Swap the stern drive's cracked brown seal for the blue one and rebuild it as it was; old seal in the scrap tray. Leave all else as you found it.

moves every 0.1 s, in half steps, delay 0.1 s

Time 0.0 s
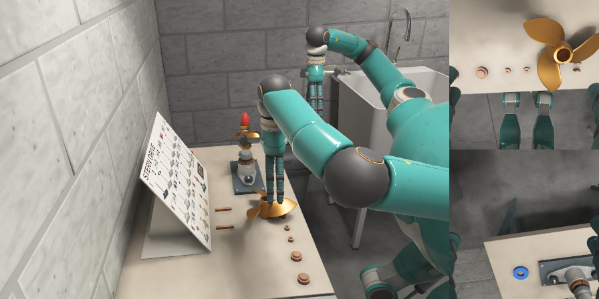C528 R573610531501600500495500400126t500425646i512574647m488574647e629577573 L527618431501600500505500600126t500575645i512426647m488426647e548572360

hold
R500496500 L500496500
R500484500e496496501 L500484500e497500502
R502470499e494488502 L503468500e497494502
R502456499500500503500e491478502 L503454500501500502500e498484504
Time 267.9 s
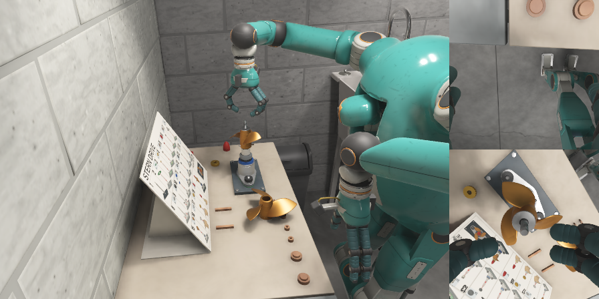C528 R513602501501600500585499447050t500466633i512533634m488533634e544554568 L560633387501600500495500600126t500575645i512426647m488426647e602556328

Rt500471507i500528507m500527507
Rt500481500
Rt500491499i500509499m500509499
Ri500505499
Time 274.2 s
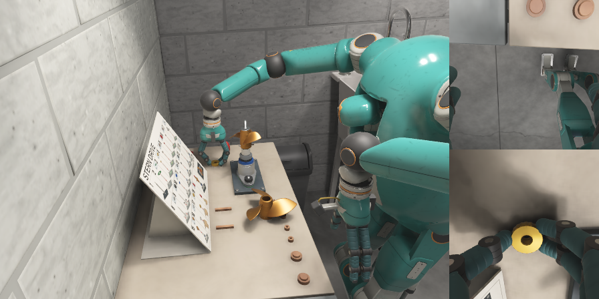C528 R486657523500600500600500506023t500480645i512519646m488521646e544582566 L560633387501600500495500600126t500575645i512426647m488426647e602556328

R500480500e498482504
R500458500
R500430500
R502412499t500515494i500488496m500487496
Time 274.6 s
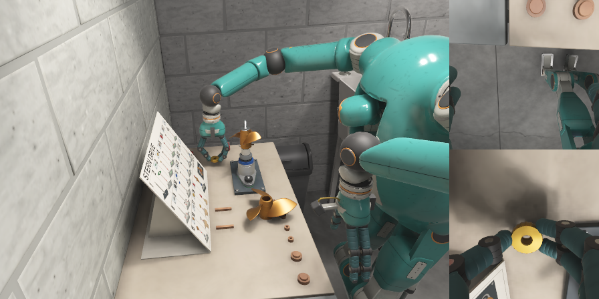C528 R486651523500600500600500506023t500480645i512519646m488521646e544579567 L560633387501600500495500600126t500575645i512426647m488426647e602556328

R500396500t500517493i500487496m500485496
R502390499t500519492i500485495m500484495
R505390496500496500500t500520491m500483494
R511392492500492500500e502446503
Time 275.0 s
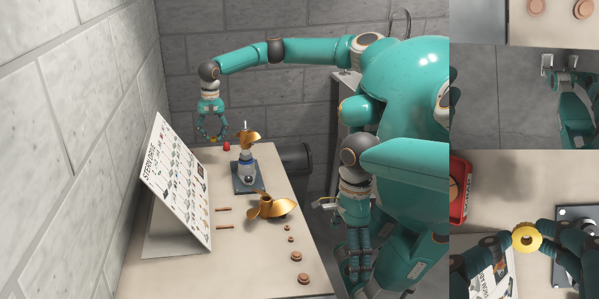C528 R486629523500600500600500507022t500481645i512519646m488521646e544569569 L560633387501600500495500600126t500575645i512426647m488426647e602556328

R522398483500482500500e503446500
R532406473500474500500
R539426466502468499500
R544446462502464499500
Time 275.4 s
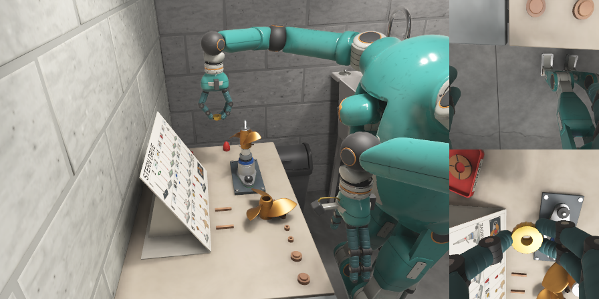C528 R490610520499600500598501519022t500481645i512519646m488521646e545558570 L560633387501600500495500600126t500575645i512426647m488426647e602556328

R546464461500462500500
R546478461500462500500
R546488461500462497500
R546494461500462497500
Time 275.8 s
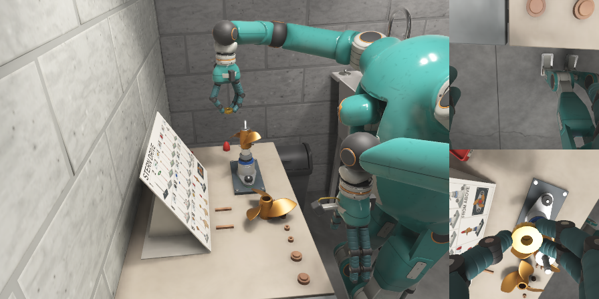C528 R501601511499600500588500548022t500481645i512519646m488521646e545555569 L560633387501600500495500600126t500575645i512426647m488426647e602556328

R544500459500462500500
R544504462500464500500
R537504470500470500500
R526504478500478500500
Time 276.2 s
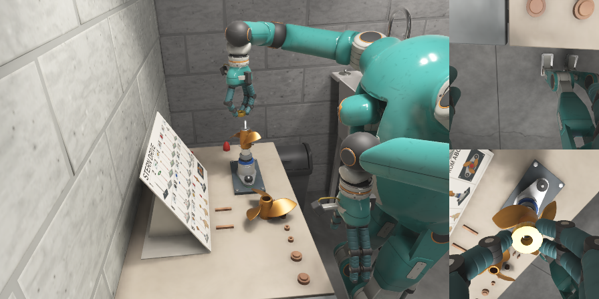C528 R510601503500600501572500570022t500481645i512519646m488521646e544555568 L560633387501600500495500600126t500575645i512426647m488426647e602556328

R513502488499488498500
hold
R500500500
R500502500500500500500
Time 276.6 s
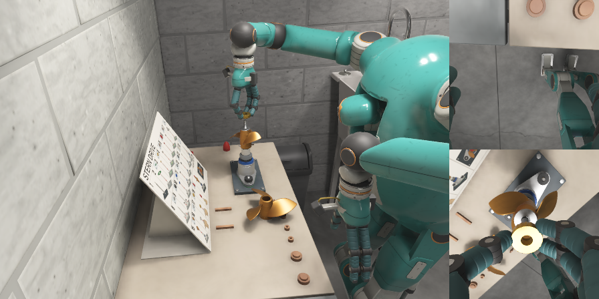C528 R513601500500600500566500575022t500481645i512519646m488521646e544556567 L560633387501600500495500600126t500575645i512426647m488426647e602556328

hold
R500502500e501494502
R500504500
R498506501
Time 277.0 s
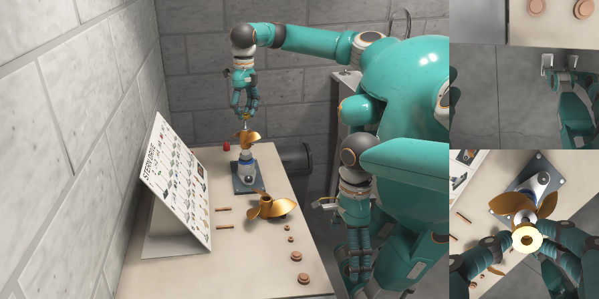C528 R513602500500600500566500575022t500481645i512519646m488521646e544556567 L560633387501600500495500600126t500575645i512426647m488426647e602556328

R498510501
R500510500
R500510500
R500510500
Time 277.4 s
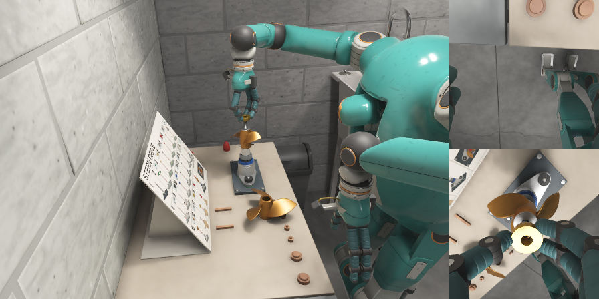C528 R513604500500600500566500575022t500481645i512519646m488521646e544556567 L560633387501600500495500600126t500575645i512426647m488426647e602556328

R500512500
R500510500t500519492i500484494
R500510500
R500510500
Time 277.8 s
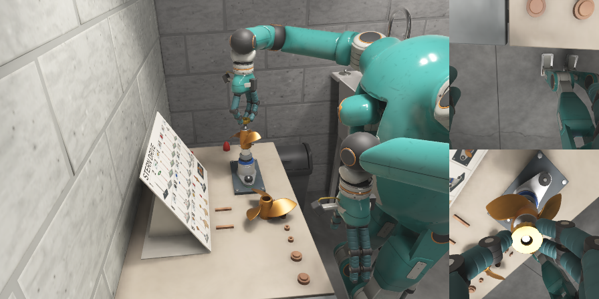C528 R513606500500600500566500575022t500481645i512519646m488521646e544557567 L560633387501600500495500600126t500575645i512426647m488426647e602556328

R500510500
R501510502
R501510502
R500510500
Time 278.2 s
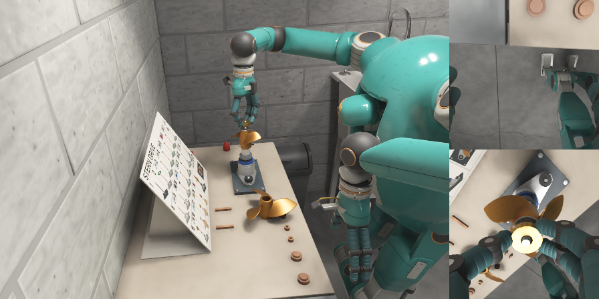C528 R513608500500600500566500575022t500481645i512519646m488521646e544558568 L560633387501600500495500600126t500575645i512426647m488426647e602556328

R500510500
hold
hold
R500500500
hold
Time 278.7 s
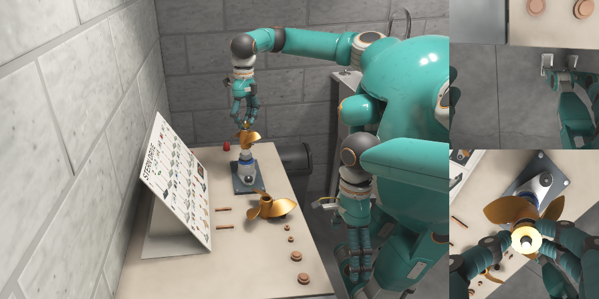C528 R513609500500600500566500575022t500480645i512518646m488520646e544559568 L560633387501600500495500600126t500575645i512426647m488426647e602556328

hold
hold
R500500500
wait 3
R500504500500522500500
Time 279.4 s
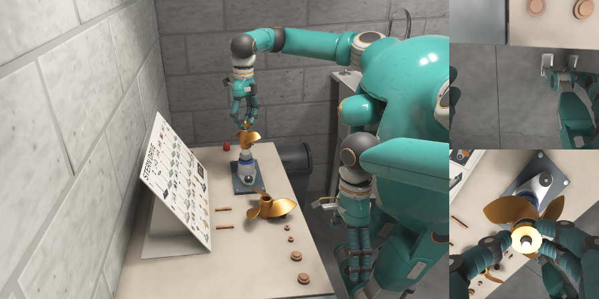C528 R513609500500600500566500575022t500480645i512518646m488520646e543559567 L560633387501600500495500600126t500575645i512426647m488426647e602556328

R501506502500548500500
R500506503498578501500
R501506504498602501500
R501506504499616498500
